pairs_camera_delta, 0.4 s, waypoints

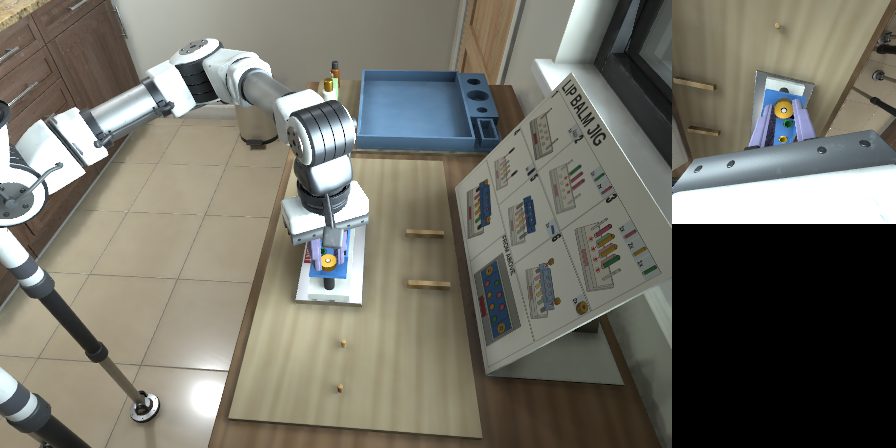R -13 52 670, 2 71 71, -93 27 -24, 25. Camera 612, -3 -71 -70

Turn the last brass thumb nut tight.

position x=+0 y=+1 z=-1 rotation rx=+1.1 ry=+35.6 rz=+35.7 grip=-6
